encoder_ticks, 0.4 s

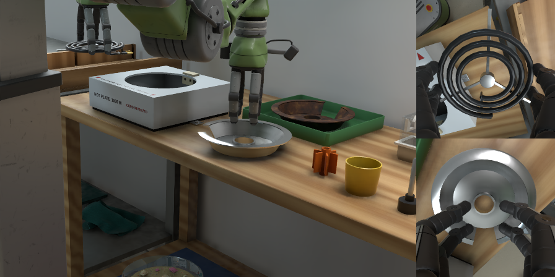R joints -9 -42 89 59 129 135 -63, 415 -145 69, 0 0 -100, -93 -37 0, 38, tips 19 -27 147, 18 27 146, -18 27 147, -18 -27 147. L joints 17 -1 80 29 127 139 -18, 533 334 131, 0 0 -100, 61 79 0, 124, tips 19 70 147, 18 -70 146, -18 -72 147, -18 69 147. Torso joints 677. Base. Camera -589 -649 384, 82 48 -31, 51 -86 4
1945,1567,3064,2721,3521,3583,1331,38,19,-27,147,18,27,146,-18,27,147,-18,-27,147,2239,2042,2959,2378,3488,3632,1848,124,19,70,147,18,-70,146,-18,-72,147,-18,69,147,677,0,0,2048

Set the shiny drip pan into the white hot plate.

1946,1610,2953,2733,3585,3486,1394,38,19,-27,147,18,27,146,-18,27,147,-18,-27,147,2239,2041,2961,2378,3487,3633,1847,109,16,37,151,20,-19,148,-16,-18,149,-16,16,148,677,0,0,2048
